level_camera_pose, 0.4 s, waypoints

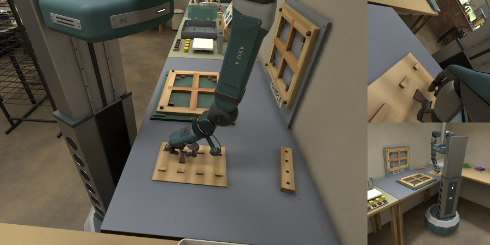R 1 543 519, 4 98 17, -98 0 19, 11, tips 17 28 107, 18 65 108, 6 44 74. Base. Camera 1366, 1 62 79, 100 -1 0
R500636380504598517402500519011t500500500i500500500m500500500 B500500500

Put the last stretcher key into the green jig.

R500636379504599516402501520014t500498499i499502500
